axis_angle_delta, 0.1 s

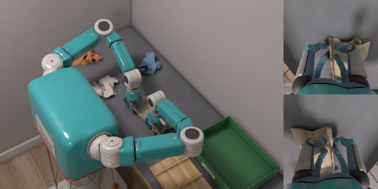R 382 -121 27, 0 1 -100, -71 70 0, 30, tips 0 -22 123, 21 0 123, 0 22 123, -21 0 123. L 366 51 27, 1 -1 -100, 71 71 0, 30, tips 0 22 123, 21 0 123, 0 -21 123, -21 0 123. Base. Camera -270 -937 1484, 37 53 -76, 83 -55 2

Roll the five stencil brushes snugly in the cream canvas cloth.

right position: 0.0 0.0 -0.8; rotation: -0.23 -0.97 0.04 0.6; gripper: 3.0; thumb: 0.0 0.0 0.0; index: 0.1 0.0 0.0; middle: 0.0 0.0 -0.1; ring: 0.0 0.0 0.0
left position: 0.0 -0.1 -0.8; rotation: 0.22 -0.97 0.00 1.1; gripper: 3.0; index: 0.0 0.0 0.0; middle: 0.0 0.0 0.0; ring: 0.0 0.0 0.0
base: 0.0 0.0 0.0
